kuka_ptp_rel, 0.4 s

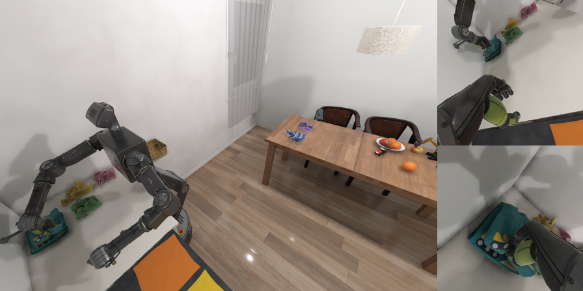R joints 82 5 -109 57 72 -96 142, 558 -113 837, 0 3 -100, 7 -100 -3, 0, tips 10 40 123, 17 53 125, 4 55 126, -12 48 122, -28 49 109. L joints 86 85 -105 103 123 -55 -75, 367 359 890, 0 0 -100, -23 97 0, 41, tips 15 -19 124, 21 -75 126, 4 -75 125, -13 -76 121, -28 -77 109. Torso joints 434. Base. Camera 259 991 1774, -61 -54 -58, -64 77 -4

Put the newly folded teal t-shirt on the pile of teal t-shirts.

R: PTP_REL {A1 -1.62, A2 -4.82, A3 -1.34, A4 -6.50, A5 -1.00, A6 -1.82, A7 -0.59}
L: GRIP(41.4)
